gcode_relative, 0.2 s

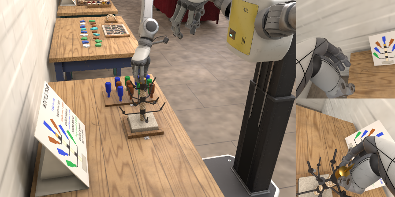R 575 6 1023, -1 1 -100, 61 79 0, 16, tips 16 34 134, 27 68 135, 5 65 134, -11 47 60. L 528 381 1346, 7 -15 -99, -91 -42 0, 39, tips 14 -23 134, 26 -78 136, 7 -78 136, -11 -43 71. Base. Camera 825 1168 1577, -20 -85 -48, -97 22 1

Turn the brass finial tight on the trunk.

T1 G91 G1 X0.6 Y0.0 Z-0.4 A-0.3 B0.4 C-16.1 S1.6
T1 M100 (thumb) 0.0 0.2 -1.0
T2 G91 G1 X-0.1 Y1.2 Z-0.3
